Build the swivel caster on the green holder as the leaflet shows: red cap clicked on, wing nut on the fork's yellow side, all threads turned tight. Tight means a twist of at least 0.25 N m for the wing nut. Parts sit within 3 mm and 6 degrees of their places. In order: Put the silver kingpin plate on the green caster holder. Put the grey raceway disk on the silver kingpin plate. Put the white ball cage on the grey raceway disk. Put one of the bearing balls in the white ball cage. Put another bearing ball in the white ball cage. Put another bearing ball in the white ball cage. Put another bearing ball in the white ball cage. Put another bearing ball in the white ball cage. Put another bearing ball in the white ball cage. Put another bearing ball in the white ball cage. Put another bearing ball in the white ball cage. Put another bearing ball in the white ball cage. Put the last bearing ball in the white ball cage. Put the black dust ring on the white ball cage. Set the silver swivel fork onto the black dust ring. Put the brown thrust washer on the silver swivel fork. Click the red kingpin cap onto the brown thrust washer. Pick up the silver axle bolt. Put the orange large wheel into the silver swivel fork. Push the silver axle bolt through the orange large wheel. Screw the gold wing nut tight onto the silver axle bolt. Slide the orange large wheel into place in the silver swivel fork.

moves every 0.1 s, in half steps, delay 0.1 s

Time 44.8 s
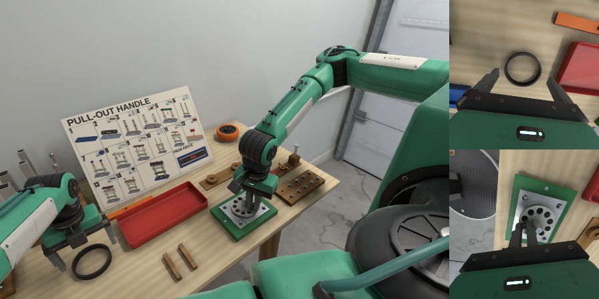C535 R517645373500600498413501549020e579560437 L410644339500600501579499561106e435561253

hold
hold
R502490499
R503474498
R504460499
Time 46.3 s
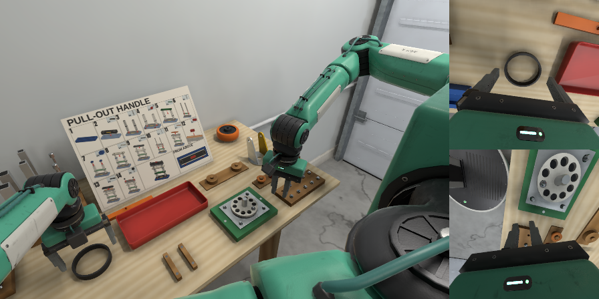C535 R540641384500600498413501549023e600556446 L410644339500600501579499561106e435561253

R552514523
R531508513
hold
R506500501
R503498501
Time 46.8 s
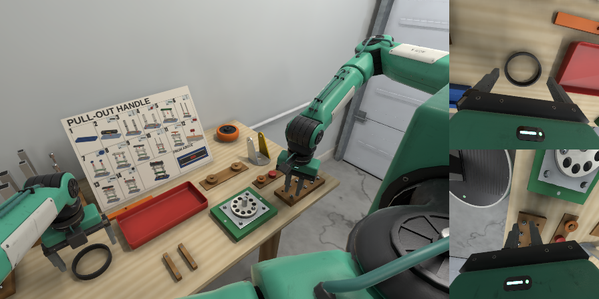C535 R549644388500600498413501549023e612556449 L410644339500600501579499561106e435561253

hold
hold
R503512501
R504524502
R504530502
R504526502
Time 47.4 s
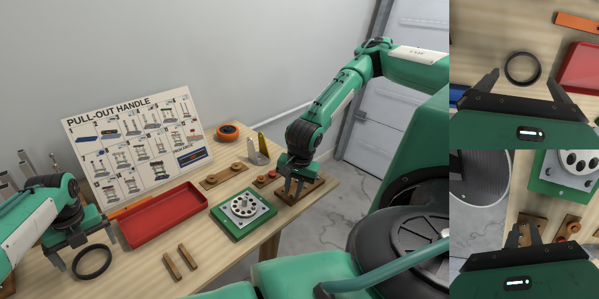C535 R549647389500600498413501549023e612558449 L410644339500600501579499561106e435561253

R503516501
hold
hold
R502498499501500502477
hold
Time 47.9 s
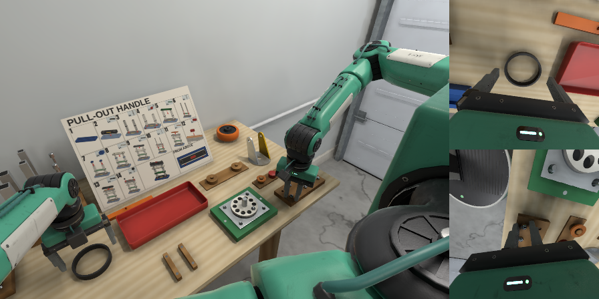C535 R549650389500600498413501549012e612560449 L410644339500600501579499561106e435561253

hold
hold
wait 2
R502484499
R498470497
R485466496
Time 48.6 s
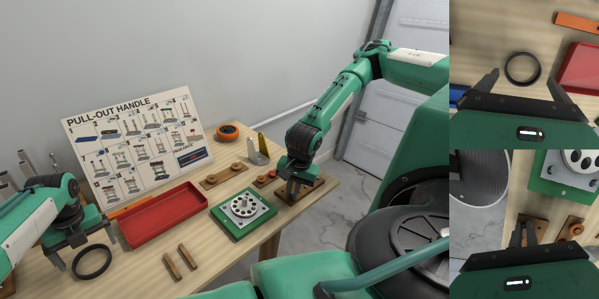C535 R549648389499600498413500549011e612560449 L410644339500600501579499561106e435561253

R469472494
R446474488
R427472484e427484482
R413472482
R406470479
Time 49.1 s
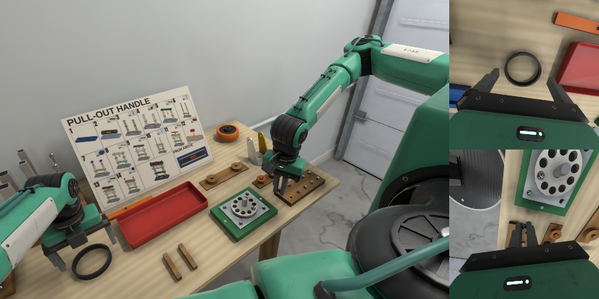C535 R535641386500600498413501549011e602556447 L410644339500600501579499561106e435561253

R406470479
R409470480
R417474481
R431480484e444492470
R452492489
